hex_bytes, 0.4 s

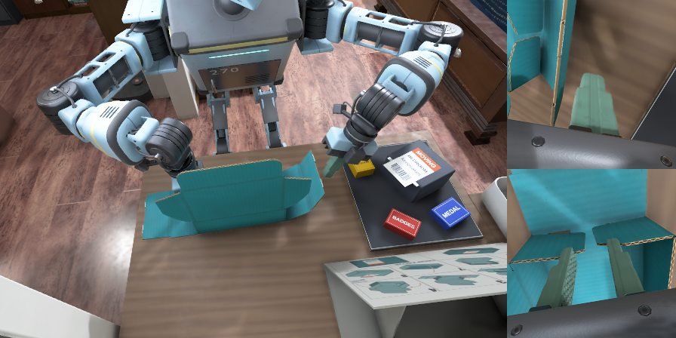R -192 634 402, 0 100 5, -20 -5 98, 32. L 149 621 445, -39 91 -12, 91 40 10, 0. Base. Camera 708, -5 80 60, 100 7 0

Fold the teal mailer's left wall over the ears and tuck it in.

800800800800800800B1B7ED70E9A186272B7CACCC800800800
